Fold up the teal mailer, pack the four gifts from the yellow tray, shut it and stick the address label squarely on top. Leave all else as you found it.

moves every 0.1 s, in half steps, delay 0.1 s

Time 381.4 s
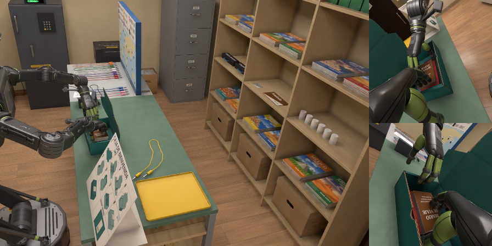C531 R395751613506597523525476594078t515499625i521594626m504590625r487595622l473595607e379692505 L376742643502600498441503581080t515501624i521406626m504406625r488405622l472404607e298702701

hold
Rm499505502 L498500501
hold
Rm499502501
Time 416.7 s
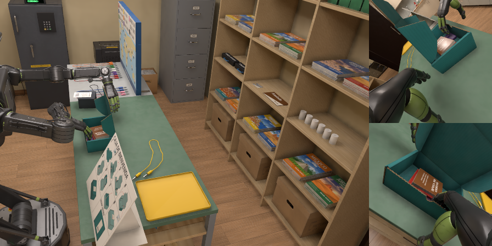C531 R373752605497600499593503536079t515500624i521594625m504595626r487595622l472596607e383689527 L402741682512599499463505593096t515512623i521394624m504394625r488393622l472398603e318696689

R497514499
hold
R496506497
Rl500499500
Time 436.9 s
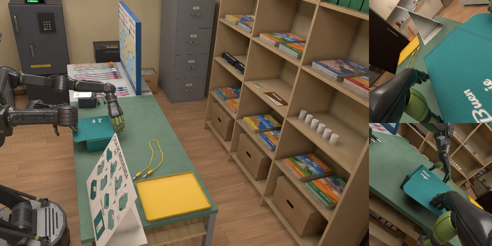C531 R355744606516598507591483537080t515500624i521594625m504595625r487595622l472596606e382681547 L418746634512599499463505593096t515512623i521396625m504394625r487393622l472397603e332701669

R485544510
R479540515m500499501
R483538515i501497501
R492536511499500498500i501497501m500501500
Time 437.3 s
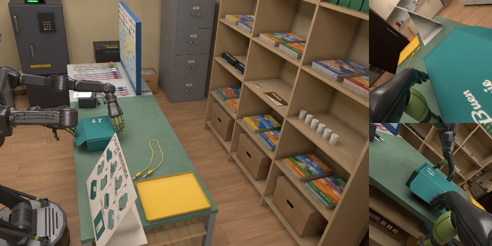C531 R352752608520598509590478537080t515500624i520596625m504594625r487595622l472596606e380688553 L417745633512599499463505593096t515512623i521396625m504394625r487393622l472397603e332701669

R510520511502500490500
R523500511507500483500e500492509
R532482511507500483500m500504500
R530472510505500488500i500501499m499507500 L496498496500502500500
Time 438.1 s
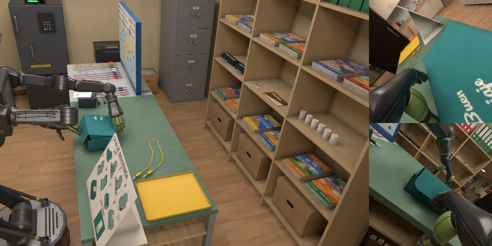C531 R358753612531594513587466536078t515500624i521594625m504591625r487595621l472596606e379688557 L418745634512599499463505593096t514513623i519396625m504394625r487393622l472397603e332701669

Rr500501500
Rr500499500 Lt503499500i504496499
Rm500507500
hold
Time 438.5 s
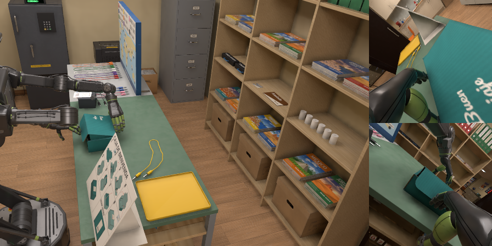C531 R358753612531594513587466536079t515500624i521594626m504594625r487596621l472596606e379688557 L418745634512599499463505593096t516511623i521395624m504394625r487393622l472397603e332701669

Lt502500500i502497499
Lt502499500
Lt502498500i502498499
Rm500505500 Lt501498501
Lt502499500
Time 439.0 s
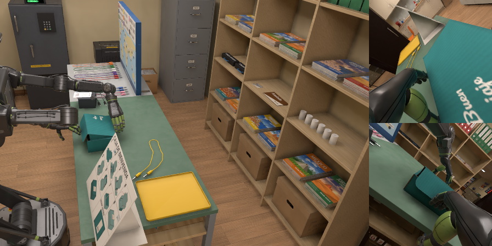C531 R358753612531594513587466536080t515500624i521594626m504595625r487595621l472596606e379688556 L418746634512599499463505593096t517509623i522393624m504394625r487393622l472397603e332701669

Lt501500500i501498500
Rm500504500
Li501500500
hold
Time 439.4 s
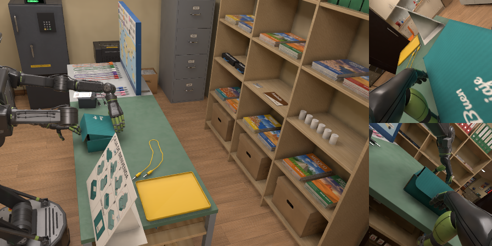C531 R358753612531594513587466536080t515500624i521594626m504596625r487595621l472596606e379688556 L418745634512599499463505593096t516508623i522392623m504394625r487393622l472397603e332701669

hold
Rm500503500 Li501500500
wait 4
Rm500503500
Li501499500
hold
Rm500503499
hold
Rm500503499
Rm500503500
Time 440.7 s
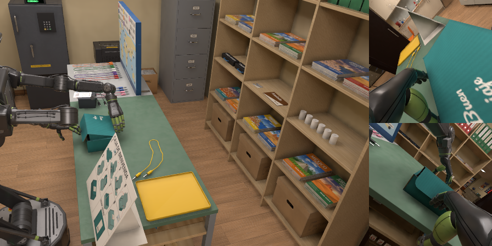C531 R358753612531594513587466536079t515500624i521594626m504595625r487595621l472596606e379688556 L418745634512599499463505593096t516508623i521394624m504394625r487393622l472397603e332701669

hold
hold
hold
Li501500500
Li501500500
Li501500500
Li500499500
hold
Rm499503501
hold
Li501500500
hold
Rm500503500
hold
hold
Rm500503499
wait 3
R507484501
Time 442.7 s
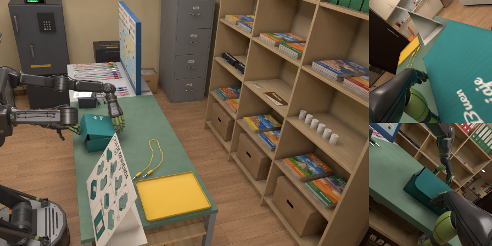C531 R358753612531594513587466536079t515500624i521594626m504594625r487595621l472596606e379688556 L418745634512599499463505593096t516508623i521395624m504394625r487393622l472397603e332701669

R513472504 Li502499500
R519470506
R521470507m499505500
R524472508e504470487
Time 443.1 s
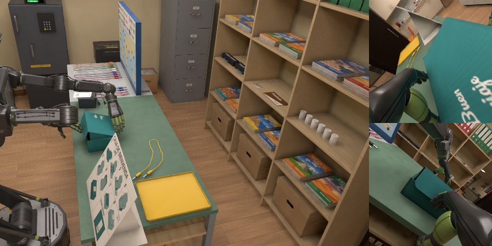C531 R360749613531594513587466536079t515500624i521594626m504593625r487595621l472596606e380685555 L418745634512599499463505593096t516508623i521394624m504394625r487393622l472397603e332701669

R527472509
R530476512m500505500
R535478512
R538484513 Li501499500
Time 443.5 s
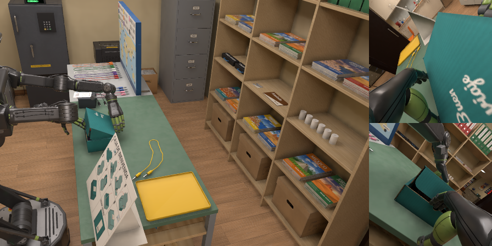C531 R365744615532594513587466536079t515500624i521594626m503594625r487595621l472596606e381680552 L418745634512599499463505593096t516508623i521394624m504394625r487393622l472397603e332701669

R536488513
R524492508e502484490
Re500492496
hold
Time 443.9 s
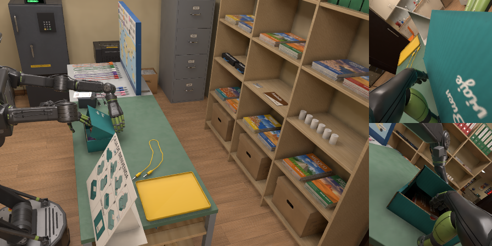C531 R372742617532594513587466536080t515500624i521594626m504595626r487595621l472596606e382677549 L418745634512599499463505593096t516508623i521394624m504394625r487393622l472397603e332701669

R500498500m501503499
hold
Rm501502499
hold
Rm500502500
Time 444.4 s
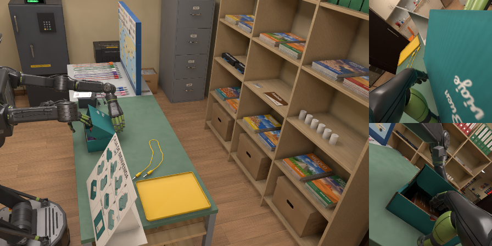C531 R372742618532594513587466536080t515500624i521594626m504595625r487595621l472596606e382677548 L418745634512599499463505593096t516508623i521394624m504394625r487393622l472397603e332701669

hold
Rm500501500
Lt502500500
Rm500501500
Rm500501501
hold
Lt503500500
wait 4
Rm500502499
hold
Li500498500
hold
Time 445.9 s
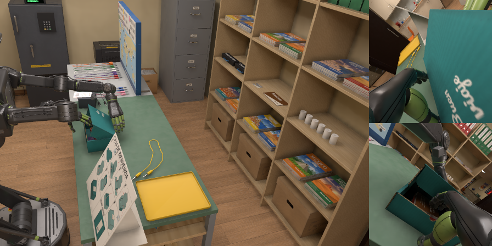C531 R373742618532594513587466536079t515500624i521594626m504594625r487595621l472596606e382677548 L418745634512599499463505593096t516508623i521394624m504394625r487393622l472397603e332701669

Rm500503500
hold
Li501499500
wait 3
Rm500503500 Li501501500
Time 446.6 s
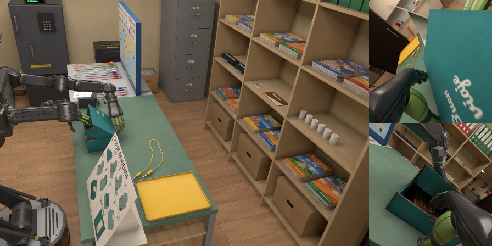C531 R373742618532594513587466536079t515500624i521594626m504594625r487595621l472596606e382677548 L418745634512599499463505593096t516508623i521393624m504394625r487393622l472397603e332701669

hold
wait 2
Li501501501
Li501502501
hold
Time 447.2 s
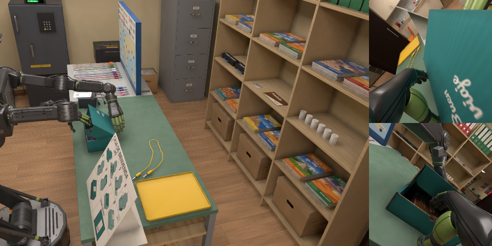C531 R373742618532594513587466536079t515500624i521594626m504594625r487595621l472596606e382677548 L418745634512599499463505593096t516508623i521394624m504394625r487393622l472397603e332701669

Li501503501
Li501503501
hold
Li501504501
hold
hold
Rm500502499 Li501503501
Li501504501
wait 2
Li501503501
Rm500503500 Li501504501
hold
R492498497m500503501 Li501502501
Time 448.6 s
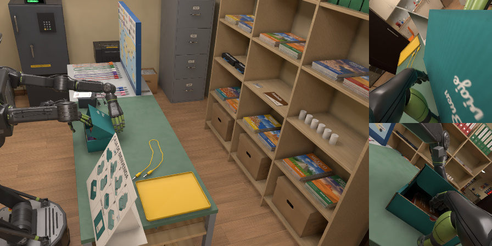C531 R373742618532594513587466536079t515500624i521594626m504594625r487595621l472596606e382677548 L418745633512599499463505593095t516508623i521403626m504394625r487393622l472397603e332701669

R472494489499500503500 Li501502501
R451488482498500505500e498500510 Li501500500
R442484478496500506500m500501500e496498515 Li501499499
R437482476496500509500e494500519 Li501497499
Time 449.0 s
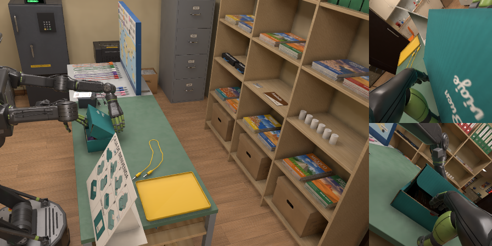C531 R366740615529595513588468536080t515500624i521594626m504596626r487595621l472596606e381677550 L418745633512599499463505593095t517508623i521404627m504394625r487393622l472397603e332701669

R428474471496500509500m500499500e494500523
R428462471496500509500e487478533 Li500497499
R445442480497500508500m500498500e489434523 Li500499500
R468424489497500508500e485400505
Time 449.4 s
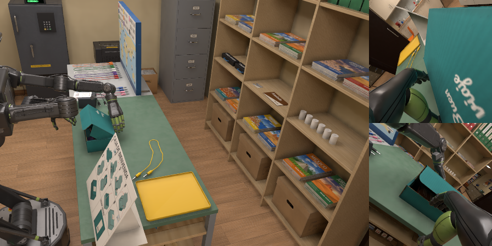C531 R351734609523597510589475537080t515500624i521594626m504596626r487595621l472596606e380675555 L418746633512599499463505593096t518508623i522401626m504394625r487393622l472397603e332701669

R488408495496500506500e479374481 Li500498500
R499414498496500504500e477380467
R499448498e483430475 Li500496499
Re496480488 Lt500500499i500496499
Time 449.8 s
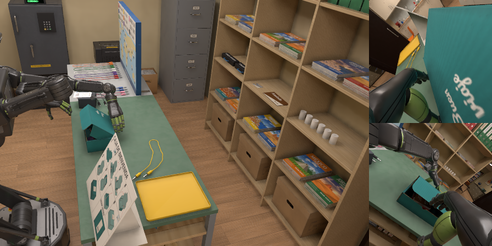C531 R349717609520598508590479537080t515500624i521594626m504595626r487595621l472596606e375651554 L417746633512599499463505593096t518508623i521398625m504394625r487393622l472397603e332701669

R500498500501500502500
Li500497499
Lt499502501
R496498497 Lt498504501
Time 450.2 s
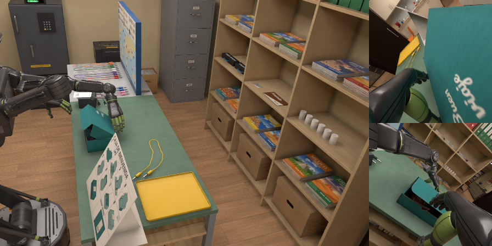C531 R349716609519598508591480537080t515500624i521594626m504595626r487595621l472596606e375649552 L418746633512599499463505593096t518508622i521396625m504394625r487393622l472397603e332701669

Lt498503501i499500500
Lt498502500i500501500
hold
R521498507501500497500
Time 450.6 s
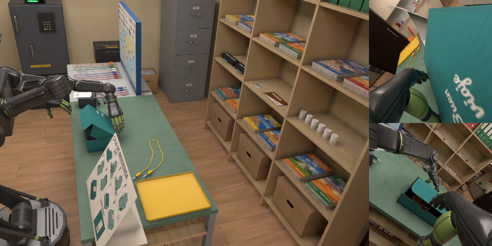C531 R349716609519598508590479537080t515500624i521594626m504595626r487595621l472596606e375649552 L417746633512599499463505593096t515512623i521395624m504394625r487393622l472397603e332701669

R564496522502500495500e510500462 Li500499500
R590494529504502494500e512502452
R592494528504502494500 L499498498
R579504523502500495500
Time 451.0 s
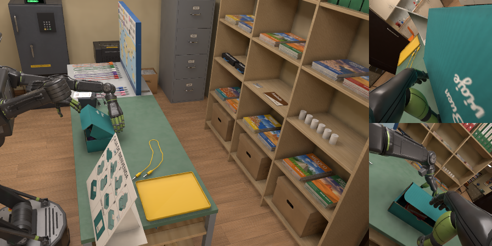C531 R363716613522597509590476536080t515500624i521594626m504595626r487595621l472596606e376649546 L418746633512599499463505593096t515512623i521394624m504394625r487393622l472397603e332701669

R558520518502500495500
R531536509504502491500
R502546499506500486500e503530528
R484552495508500480500e501534542
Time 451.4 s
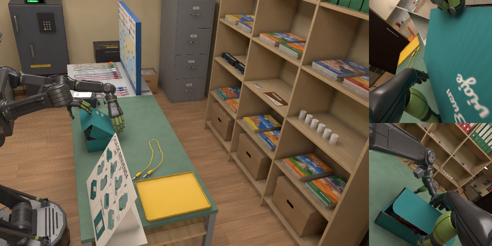C531 R374720617526596510589472535079t515500624i521594626m504595626r487595621l472596606e379654543 L418746633512599499463505593096t515512623i521394624m504394625r487393622l472397603e332701669

R479556493509500478500e499544552
R480560492511500472500e495554563
R486562494512500470500
R492558497513500467500e491576558
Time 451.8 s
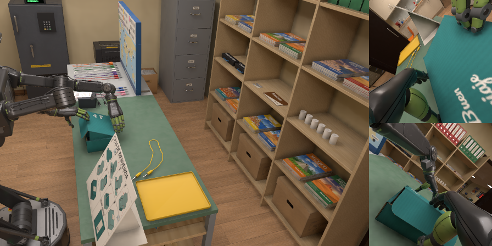C531 R371733616545588518582452532080t515500624i521594626m504595626r487595621l472596606e378663554 L418745634512599499463505593096t515512623i521394624m504394625r487393622l472397603e332701669

R497554499513500464500e486574556
R505540502513500467500i500500499e461522582
R517516507512500470500e443472596
R525488510508500480500m500499499e455452563
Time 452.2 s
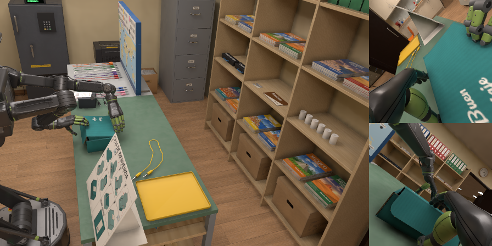C531 R373743616564572526567431527080t515500624i521594625m504595626r487595621l472596606e374675569 L418746633512599499463505593096t515512623i521394624m504394625r487393622l472397603e332701669

R524470508501502497500e494456501
R528462506495502512500i500500501e523458453
R530460505492502520500e536454428
R521466505494500519500e526464440
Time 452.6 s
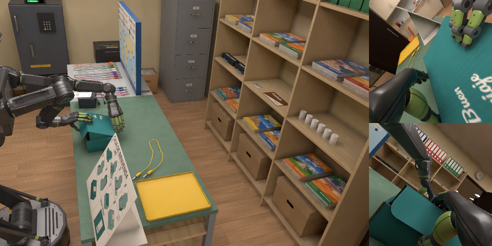C531 R378738619566570526566429526079t515500624i521595625m504594625r487595621l472596606e370665572 L417746634512599499463505593096t515512623i521394624m504394625r487393622l472397603e332701669

R508480503m500501501e514482466
Re505496488
hold
R497498499500500500500
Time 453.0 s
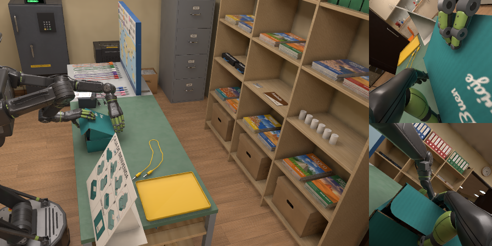C531 R381734619560577524571436528080t515500624i521594626m504595625r487595621l472596606e374661564 L418746633512599499463505593096t515512623i521394624m504394625r487393622l472397603e332701669

R504492500496500506500
R518482504494500519500e516484452
R527480509490500525500e527490428
R531488509490500525500e526504431
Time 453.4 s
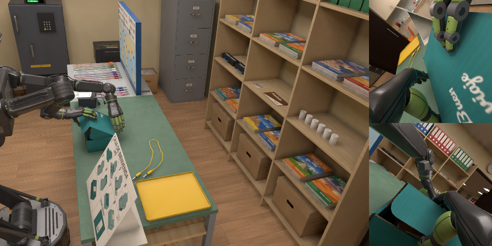C531 R383732620553582521577443530081t515499624i521595626m504595626r487595621l472596606e375659560 L417745634512599499463505593096t515512623i521394624m504394625r487393622l472397603e332701669

R530498510492500524500e522516442
R528506511493500521500m500499500e518526455
R524510508492500520500t500502501i500498500e513522467
R519510506493500521500m500498500e508512476
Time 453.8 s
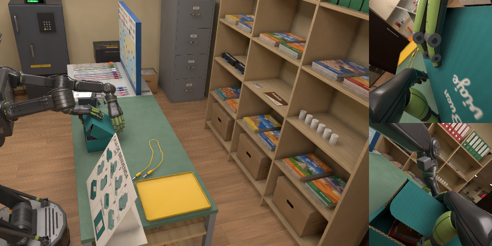C531 R389733622538591515585459533084t515497624i521596625m504596625r487595621l472596606e380662548 L418746633512599499463505593096t515512623i521394624m504394625r487393622l472397603e332701669

R511506504490500525500e504496480
R503500501488500530500t500505501i500496500m500496500e500484482
R497496499491500527500t500505501r500500501
Rt500506501i500495501
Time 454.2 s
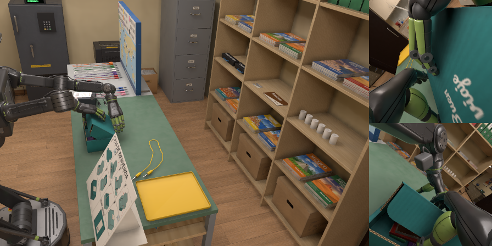C531 R390733623521597508591477536085t515496624i521597625m504597625r487595621l472596606e380661544 L418746633512599499463505593096t515512623i521394624m504394625r487393622l472397603e332701669

Rt500506501m500495500
Ri499494501
Rt500506501
Rm500495501
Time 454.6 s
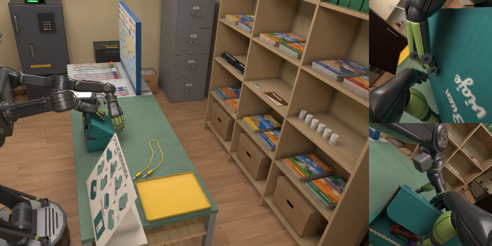C531 R390733623518598508591480536083t515498625i521596625m504596625r487595622l472596606e380660543 L418746633512599499463505593096t515512623i521394624m504394625r487393622l472397603e332701669

Rt500506500i500494501m500494501
Rt500506500
Ri500494501
Rt500505500i500494501
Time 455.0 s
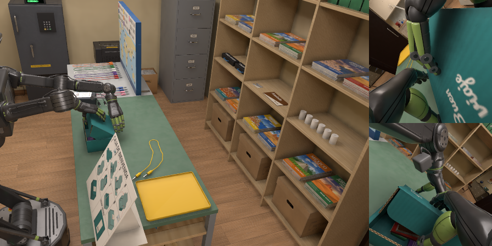C531 R390733623518598508591480536080t515500624i521595625m504595625r487595622l472596606e380660543 L418746633512599499463505593096t515512623i521394624m504394625r487393622l472397603e332701669

hold
hold
R491506496496498506500
R486508494496498509500
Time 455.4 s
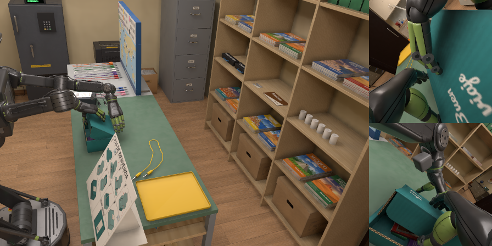C531 R390734623517598507591481536077t515501624i521593626m504593626r487595622l472596606e380660543 L418746634512599499463505593096t515512623i521394624m504394625r487393622l472397603e332701670

R484508495496500513500t499503500
R484508495494500519500
R484508495492500520500t500502500i500497500
R486508494491500518500i500498500m500497500
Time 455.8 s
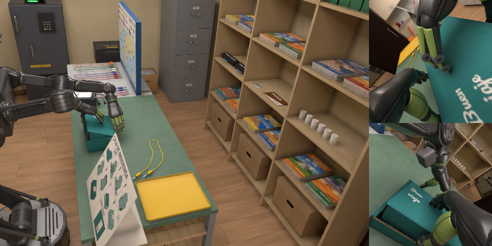C531 R387736622507600503593493537077t515501624i521592626m504594626r487595622l472596606e381661542 L418746633512599499463505593096t515512623i521394624m504394625r487393622l472397603e332701670

R489506496495500512500t500501501i500499500
Rt500498501i500502500
Rt500497500i500504500
Rm501498500
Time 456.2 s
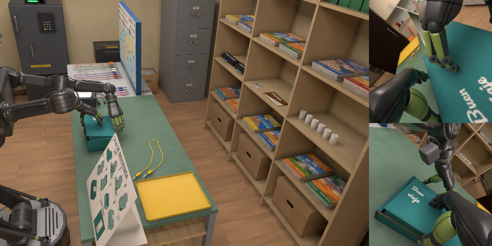C531 R385737621500600500593500537076t515501625i521591626m504593625r487595622l472596606e381661542 L418746634512599499463505593096t515512623i521394624m504394625r487393622l472397603e332701670

R496500497t500493500i500508500m501505500r500506500l500504498
R492502497t500492500m501507500r500507500l500505498
R489506496499500503500i500506500m500508500
R487510496498500505500m500507500
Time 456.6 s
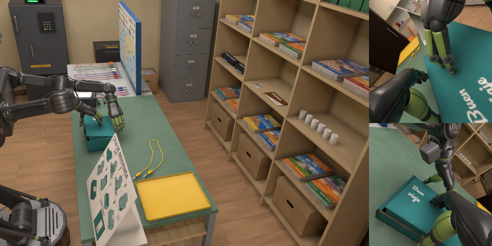C531 R385737621500600500593500537089t515494625i521599626m504596625r487600622l472599605e381661542 L418746633512599499463505593096t515512623i521394624m504394625r487393622l472397603e332701670

R487512496497500508500m500505500
R492516497496500511500m500503500
R496518500496500511500
R497512499497500508500m500499500
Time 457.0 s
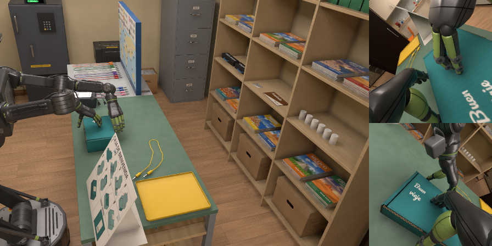C531 R382739620495600498593505537096t515492624i521602626m504605625r487602622l472600605e381663542 L418746633512599499463505593096t515512623i521394624m504394625r487393622l472397603e332701669

Rm501498501
hold
Rm501496502
R497504499t500505500i500496500m500492501r500496500l500496502 L498492501t500495501i500505501m500506499r500506500l500505503
R497492499499498503500m500493501e498490501 L499456516t500488501i500512501m500512499r500512500l500510505
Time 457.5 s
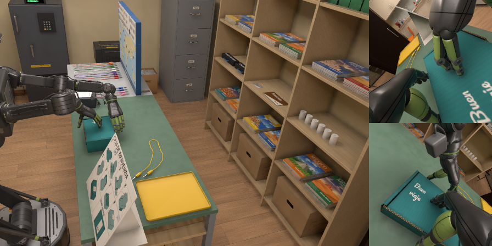C531 R382740620494600498593507537095t515492624i521601626m504604625r487602622l472600605e381664542 L417745633512599499463505593096t515512623i521394624m504394625r487393622l472397603e332701669

R496474500499496503500i500496500l500496502 L498422532t500487501i500514501m500512500l500510505
R498460501499496503500t500504500i500497500m500494501r500496500l500496502 L480418546t500487500i500512500m500513500r500511500l500511503
R498458501500494500500t500504500i500496500m500495500l500496502 L460436554t500488500i500511500m500513501r500511500l500511502
R500464504500494500500t500505500m500495500r500496500l500496502 L447448564499496498500t500487500i500511500m500512500r500511500l500514501
